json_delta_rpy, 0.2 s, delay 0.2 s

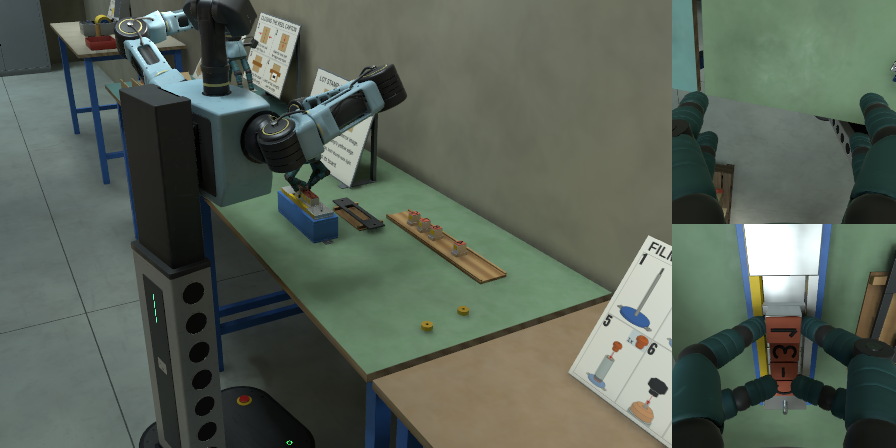R 316 18 108, 0 0 -100, 98 -21 0, 21, tips 19 -19 131, 19 19 131, -19 13 105, -19 -13 105. L 364 439 314, 0 0 -100, 0 -100 0, 112, tips 19 66 131, 19 -66 131, -19 -66 131, -19 66 131. Base. Camera -736 -1400 826, 57 70 -42, 77 -63 0

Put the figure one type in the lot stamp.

{"right": {"position": {"x": -0.1, "y": -2.2, "z": -0.1}, "grip": 0.06}}
